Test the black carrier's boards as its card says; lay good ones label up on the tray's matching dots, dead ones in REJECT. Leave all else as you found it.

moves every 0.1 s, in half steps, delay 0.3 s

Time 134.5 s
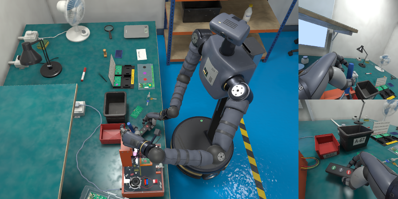C554 R496869464460583461427497569020t514523624i514569625m507545563r490543555l478541551e560839541 L475775411479547586594534504024t517480624i515424625m507456574r490459566l479461559e580791381

R500522500e493498503 L557518450497500495500t502502501
R502518502 L569550460495500493500t504504501
R502510502 L574570465494500491500t504504501
R500504500 L572576465494500491500e579510483
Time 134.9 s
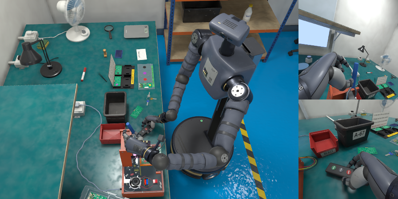C554 R494876464459581459430501572020t514523624i514569625m507545563r490543555l478541551e557838542 L483775399479548585595532505023t511479623i515424625m507456574r490459566l479461559e587789377

L570578467494500491500t501501500
L569580469494498491500
L566582474494498489500
L559588481494500489500
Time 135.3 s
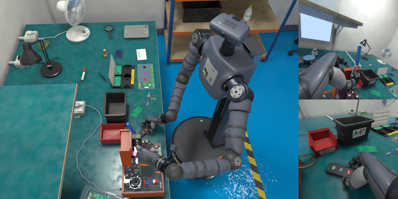C554 R494877464459581459430501572020t514523624i514569625m507545563r490543555l478541551e557838542 L498791392482554583596526504026t514482624i515424625m507456574r490459566l479461559e604792373

L547594489494500487500
L536602495495500485500
L526606503495500483500e515510505
L519606510495500483500
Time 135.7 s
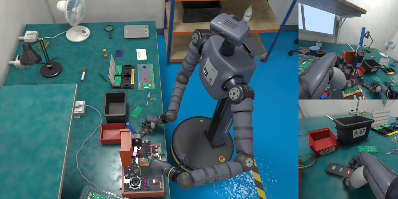C554 R494877464459581459430501572020t514523624i514569625m507545563r490543555l478541551e557838542 L511810387486558580598518504027t515482624i515424625m507456574r490459566l479461559e616794373

L508602514495500485500
L499596518494500487500
L491570515496500491500
L490544510
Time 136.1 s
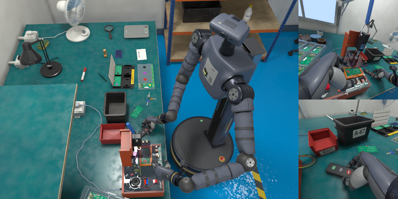C554 R494877464459581459430501572020t514523624i514569625m507545563r490543555l478541551e557838542 L515832388493562578600506504027t515482624i515424625m507456574r490459566l479461559e618798375

L493520507
L497506504498500500500
hold
hold
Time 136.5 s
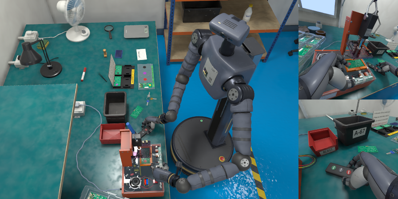C554 R494877464459581459430501572020t514523624i514569625m507545563r490543555l478541551e557838542 L514843391496564577600502504027t515482624i515424625m507456574r490459566l479461559e614802378

hold
Rt502520495i503480495 L489502504t500499500i500501500
Rt501507499i501493499 L474506509502500500500t501494499i501506499
Rt500499500i500501500 L450516519506500501500t500499500i500501500
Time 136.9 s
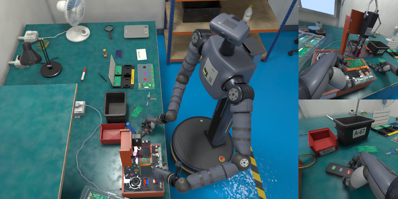C554 R494877464459581459430501572020t514523624i514569625m507545563r490543555l478541551e557838542 L514843391496564576600502504027t515482624i515424625m507456574r490459566l479461559e614802378

R500498500t500498500i500502500 L431522530508498502500t501494499i501505499
R500488500t500497500i500503500 L433526542504500499500t500501501i500498501
R500474502t500496500i500503500 L448524547500500498500
R500458502t501495500i501505500m500499505r500499504l501499503 L465522546496500499500
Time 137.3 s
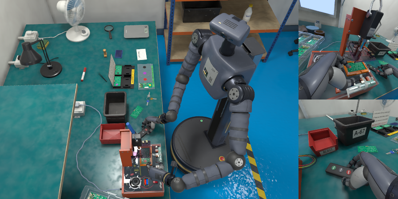C554 R494877464459581459430501572023t514521624i514572626m507545563r490543555l478541551e557838542 L504846395495561579600503504022t515479624i515427625m507456574r490459566l479461559e605806381

R502450500t501497500m500498507l500499503 L478520541492498498500t500501500
R500454500m499498507r500498507l501498506 L488516528490498498500
R500466500m499500506r500499503l500499503 L497514514492500500500e503496496
R500482500r500500502 L501512504494500501500
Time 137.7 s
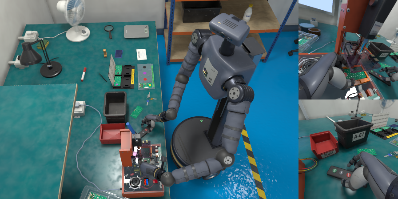C554 R495869464459581459430501572029t515516624i515577626m507544567r490542558l478541553e557838542 L496851404496563578600502504024t515480625i515426626m507456574r490459566l479461559e597810386

Rm500500503r500500502l500500502 L500506502494500499500
Rr500501503 L500504502496500499500
Rt500501500r500500502
Rr500500502l501500502
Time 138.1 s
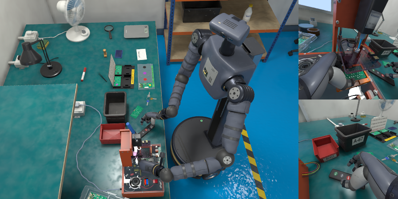C554 R495865464459581459430501572030t515516624i515577626m506544573r490541562l478539556e556838541 L495854406496567574600501504024t516480625i515426626m507456574r490459566l479461559e598809385

Lt499501500
Lt499496500i500506500
Rr500499501 Lt499491500i500510500
Lt500492498i501509498
Lt500483496i502515495m500500497r500500497l500500498
L500502500t501474492i503524491
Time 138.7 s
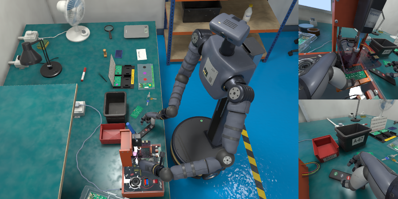C554 R495865464459581459430501572029t515516624i515577626m506543574r490541565l479539559e556838541 L495854406496567574600501504021t516479625i515428626m507456574r490459566l479461559e598809385

Lt501473492i503523492m500500497r500500497l501500497
Lm500500497r500500497
Lt502473492m500500497l501499498
Lm500500497r500500497l500500498
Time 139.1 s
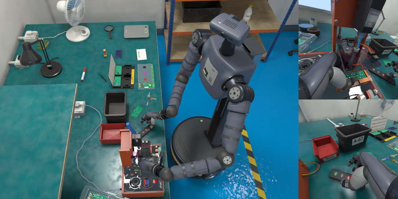C554 R495865464459581459430501572029t515516624i515577626m506543574r490540566l479539559e556838541 L495854406496567574600501504019t516478624i515432625m507456571r490459563l479461558e598809385

Lm500500497l500500498
Lm500500497r500499497l500500498
L500500502
L499498504m500500497r500499498l500499498
L499494504504500501500t501476493i502520493m500499498r500499498
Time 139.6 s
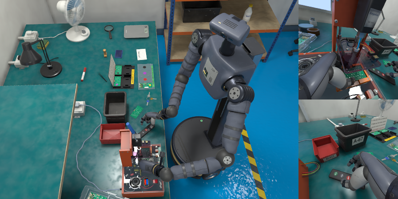C554 R495865464459581459430501572029t515516624i515577626m506543574r490540566l479539559e556838541 L495854406496567574600501504018t516478625i516432625m507456566r490459559l479460554e598809385

L500488502508500502500t501484497i502513497m500499498l500499498
L498484500510500500500t501482496i502515496m500499499
L498484498508500500500t502480495i503518495r499499499l500499499
L500492498t501488497i501511497
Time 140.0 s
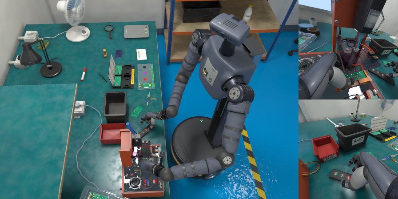C554 R494865464459581459430501572029t515516624i515577626m506543574r490540566l479539559e556838541 L495853406496565575600501504019t514478625i515432625m507456563r490458557l478459552e598809385

L500498500502500500500
hold
L502500500
R500498502t500504500i500495500 L502498498
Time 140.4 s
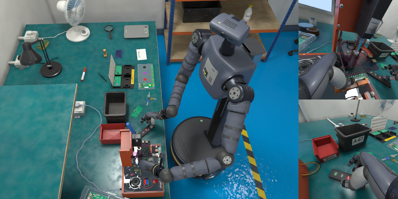C554 R494865464459581459430501572029t515516624i515577626m506543574r490540566l479539559e556838541 L495851406496562578600501504019t515477624i515431625m507455563r489457556l478458551e597809385

R497498514504498503500t500512500i500487500e491500513 L502492490502500500500
R494500529507496503500i500487500e488500528 L504486480506500503500
R489500555513494509500t500511500i500488500e488502553 L509484463506500503500
R487498579518490512500t500503500 L523486456504500501500
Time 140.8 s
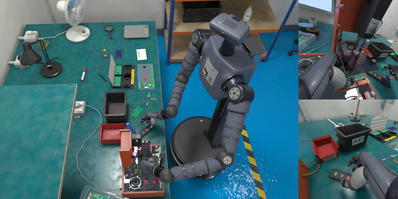C554 R494865465458582460430500571022t515521624i515572626m506543574r490540566l479539559e556838542 L495850405496562578600501504019t515477624i515431625m507455563r489457556l478458551e597809385

R483498597522488514500t500503500 L550484463504500501500
R483498601524488515500t500503500 L577484480
R483496601524488515500t500502500i500497499e487484599 L596484498504500501500
R483496601523488517500t500503500i500500499e485476601 L597486517t501487497i502512497
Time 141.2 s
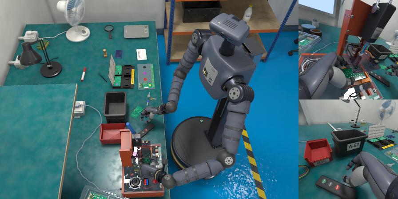C554 R491865480455583467426486566008t515530624i515561626m506543574r490540566l479539559e554838557 L500847397495559581600502504019t515477624i515431625m507455563r489457556l478458551e601808383

R478498602523488517500e487472599 L571490552508500500500t501484496i502515496
R474500601524488515500e492466596 L541492585515500499500t502482495i503517495
R468500602524488515500e492460592 L519496603515500497500t501484496i502515496
R467500599522488514500e491452588 L508496605513498496500t501488497i501511497
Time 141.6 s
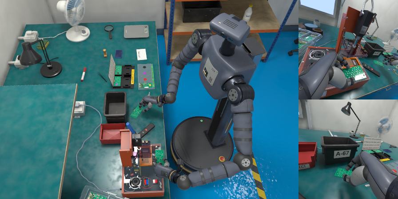C554 R487864502448582477423466554004t515533624i516559625m506543574r490540566l479539559e551833578 L519844401494557582600503505019t515477624i515431625m507455563r489457556l478458551e621804379

R465500597522488514500e492448582 L501498602509488496500
R464498593522490514500e492448572 L496498595502480492500
R466500579518492512500 L495498570498478491500t501487497i502512497
R470500561515492509500 L492498543495480493500
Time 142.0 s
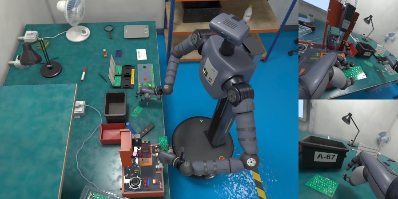C554 R480864524441579485423450540003t515533624i516560625m506543574r490540566l479539559e550824598 L521843424492549587600499509019t515477624i515431625m507455563r489457556l478458551e627805380

R474500552513494509500 L488500528493480493500t501488498i502511498
R474498550513494509500 L489498524493482493500
R474500548511494508500 L491496525493484495500
R475500546511494506500 L492498521493484495500
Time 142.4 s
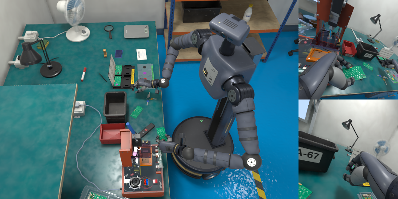C554 R474863537436576490425441530003t515533624i516560625m506543574r490540566l479539559e549817606 L520843434484552584597495522019t515477624i515431625m507455563r489457556l478458551e627801377

R477500546511496506500e494472521 L491500517493482495500
R471498557513494509500e491466525 L484500517491478492500
R459500574516490511500e495460527 L479502524488472489500
R453500585520490514500e497460528 L470500529484468489500t501488497i501513497
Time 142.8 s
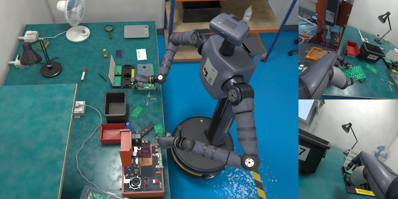C554 R468863549432573495428434521003t515533624i516560625m506543574r490540566l479539559e548809613 L517843440475558578593492536018t515476625i516430626m507455563r489457556l478458551e625803378

R455500587520490514500 L464498530482466488500
R462500570517492509500 L456500530484466487500t501485496i501515496
R472500548511494506500 L447498531484466487500t501482495i502518495
R485500526507496505500 L433500530484468487500t502480494i503520494
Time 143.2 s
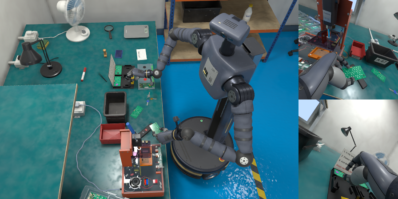C554 R458863566426567499433426506003t515533624i516560625m506543574r490540566l479539559e547801618 L511843445465568565582490556018t515476624i515430626m507455563r489457556l478458551e621820392

L419500529484468487500t502477493i503522493
R500500502 L408500531484468487500t502479494i503520494
L404500532484468489500t502477493i503523492e375496580
L403500530484468489500t502475492i504525491e375476570
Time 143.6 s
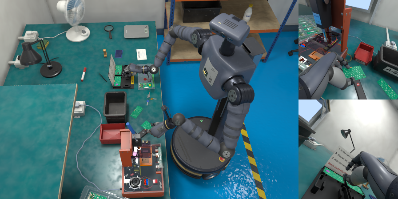C554 R454863573423564500436423500003t515533624i516560625m506543574r490540566l479539559e547799620 L497843450458577547565490575018t515476624i515430626m507455563r489457556l478458551e601831410

L403500528484468487500e378464574
L405498529484468487500e388456584
L409498529486470489500e394440575
L426502524487474491500e411434552
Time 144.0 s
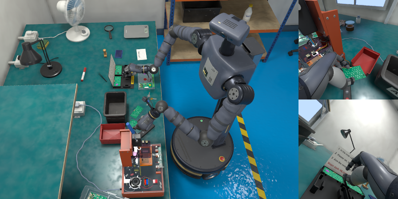C554 R454863573423564500436423500003t515533624i516560625m506543574r490540566l479539559e547799620 L479844455456585530547493588018t515477624i514431625m507455563r489457556l478458551e581830423

L453504513491482494500e439448531
L477506504e470472517
L492502500500498500500t502478493i504521493e489490506
L500500500500500500500t501485496i502514496
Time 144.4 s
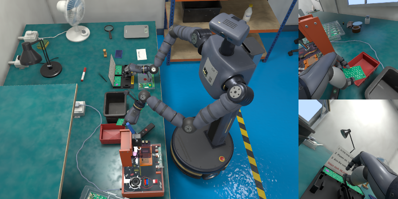C554 R454863573423564500436423500003t515533624i516560625m506543574r490540566l479539559e547799620 L460844461459590511527500596018t515477625i514431625m507455563r489457556l478458551e556816439

Lt501489497i502511497
L500500500
R502500500
R506500501 B502500500
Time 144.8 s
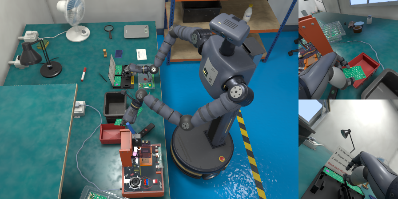C554 R454863573423564500436423500003t515533624i516560625m506543574r490540566l479539559e547799620 L459845461459591511526500596018t515477624i515431625m507455563r489457556l478458551e555814440

R511500504 B505500500
R515500505 B508500500
R517500505 B511500500
R521500508 B513500500
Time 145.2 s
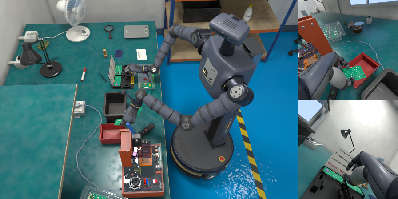C554 R455863573423564500436423500003t515533624i516560625m506543574r490540566l479539559e547799620 L459844461459591511526501596019t515477624i515431625m507455563r489457556l478458551e554814440

R525500509 B514500500
R527500509 B514500500
R529500510 B515500500
R529500510 B515500500
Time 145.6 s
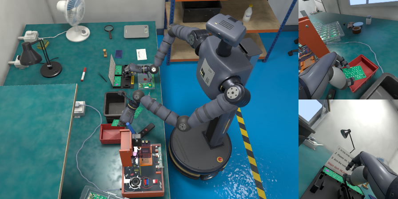C554 R455863573423564500436423500003t515533624i516560625m506543574r490540566l479539559e543797620 L454845459459591511526500596019t515477624i515431625m507455563r489457556l478458551e549814438

R525500509 B515500500
R525500507 B514500500
R523498506 B512500500
R519500508 B510500500
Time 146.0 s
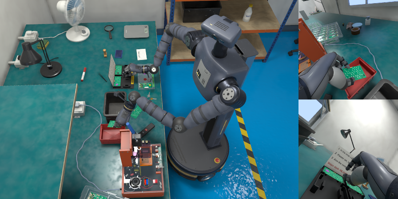C554 R454863573423564500436423500003t515533624i516560625m506543574r490540566l479539559e539795620 L448845457459591511526500596019t515477624i515431625m507455563r489457556l478458551e543814436

R515500505 B508500501
R511500504 B506500500
B503500500
hold
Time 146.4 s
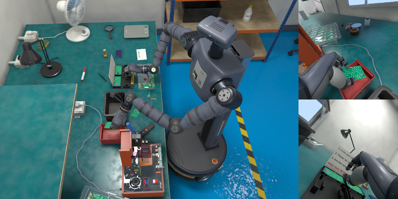C554 R454863573423564500436423500003t515533624i516560625m506543574r490540566l479539559e536793620 L443845455459591511526500596019t515477624i515431625m507455563r489457556l478458551e539814434

R502498500
hold
hold
hold
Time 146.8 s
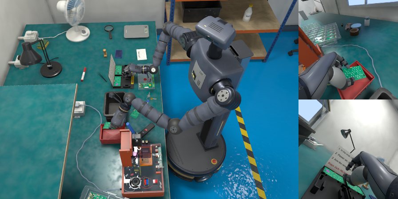C554 R454863573423564500436423500003t515533624i516560625m506543574r490540566l479539559e535793620 L443845455459591511526500596019t515477624i515431625m507455563r489457556l478458551e538814434

L500512500e500496492
L500526502500502500500e497494485
L500542502500504500500e496492481
L500554502e496490481
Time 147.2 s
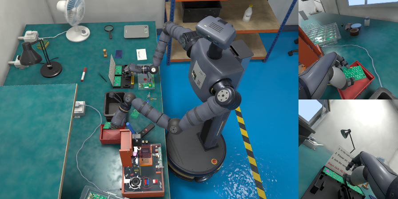C554 R454863573423564500436423500003t515533624i516560625m506543574r490540566l479539559e536793620 L443846455459591511526500596019t515477624i515431625m507455563r489457556l478458551e538814434

L500562500e493488484
L500564500502502498500t501487497i501512497e492488490
L500566500t501484496i502515496e493488497
L500564500t501482495i502517495e491488502
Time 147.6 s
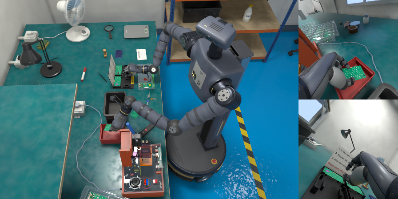C554 R454863573423564500436423500003t515533624i516560625m506543574r490540566l479539559e536793620 L442856456459591511528501596019t515477624i515431625m507455563r489457556l478458551e537812430

L502552500t502479495i503520494e491490504
L502540500500500500500t502477494i503522493e493492505
L500528500t502474493i503525492e493492507
L500520500t501481495i502518495e495494507
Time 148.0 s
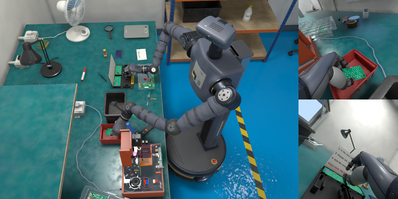C554 R454863573423564500436423500003t515533624i516560625m506543574r490540566l479539559e536793620 L442870456460591512529500596019t515477624i515431625m507455563r489457556l478458551e535810430

L500510500t501489498i502511498
hold
hold
hold
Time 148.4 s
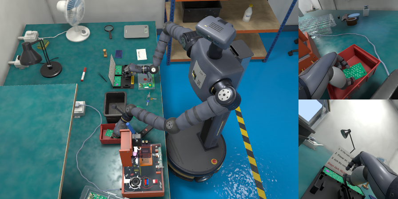C554 R454863573423564500436423500003t515533624i516560625m506543574r490540566l479539559e536793620 L442874456460591512529500596018t515476624i515431625m507455563r489457556l478458551e534808432

Lt500490498i501509498m500500501r500500501l500500501
Lt500496499i500504499m500501505r501502503l500500503
Lt500502500i500498500m500501509r501502505l501502506
Lt500504500i500495500m499499508r500502508l501502507
Lt500504500m500500503l500501503
Lm500500502r500500504l500500502
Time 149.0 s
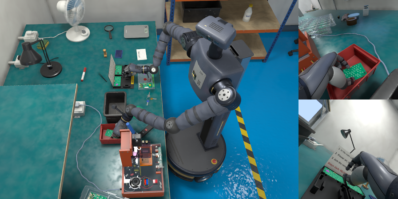C554 R454863573423564500436423500003t515533624i516560625m506543574r490540566l479539559e536793620 L442874456460591512529500596018t515476624i515431626m507456566r490459558l478458553e534808432

Lm500500502r500500502l500500501
Lm500501503
L500494500m500500502
L500482500l501501501e494490487
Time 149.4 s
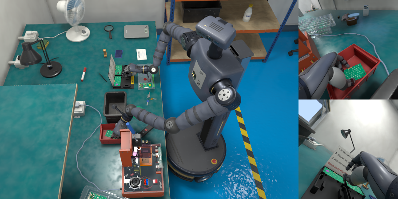C554 R454863573423564500436423500003t515533624i516560625m506543574r490540566l479539559e536793620 L442874456460591512529500596024t515480624i515426626m506456572r490460565l478460558e534808432

L500464500e488478475
L500442500e488472469
L500430500e490472469
L500424500e491474472
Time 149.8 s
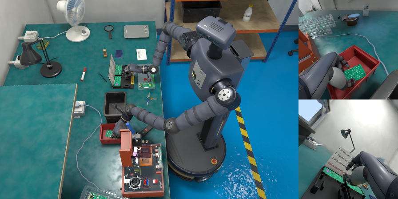C554 R454863573423564500436423500003t515533624i516560625m506543574r490540566l479539559e535793620 L442871456460591512529500596024t515480624i515426626m506456574r490460566l479461559e533806429

L500432500e492476478
L500450500
L500470500
hold
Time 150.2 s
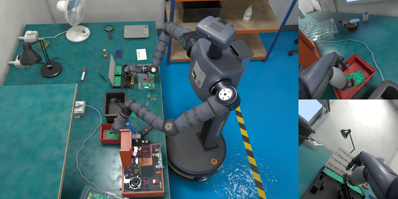C554 R454863573423564500436423500003t515533624i516560625m506543574r490540566l479539559e535793620 L442856456460591512529500596024t515480624i515426626m506456574r490460566l479461559e531801423

hold
hold
hold
R494500497 B498500500
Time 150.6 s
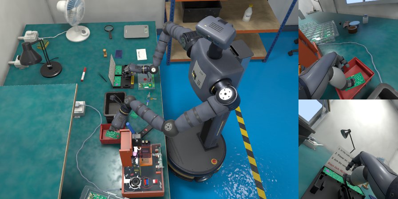C554 R454863573423564500436423500003t515533624i516560625m506543574r490540566l479539559e536793620 L442852456460591512529500596024t515480624i515426626m506456574r490460566l479461559e530799422

R491500496 B495500500
R487498495 B492500500
R485498495 B490500500
R479498492 B488500500
R476500489 B486500500
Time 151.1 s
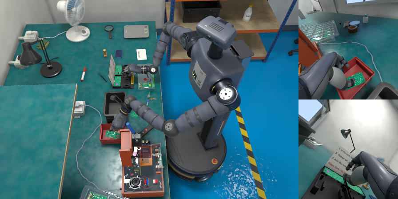C554 R454863573423564500436423500003t515533624i516560625m506543574r490540566l479539559e537794620 L444852456460591512529500596024t515480624i515426626m506456574r490460566l479461559e532799423

R473500491 B485500500
R473498491 B485500499
R473498491 B485500499
R473500491 B485500500
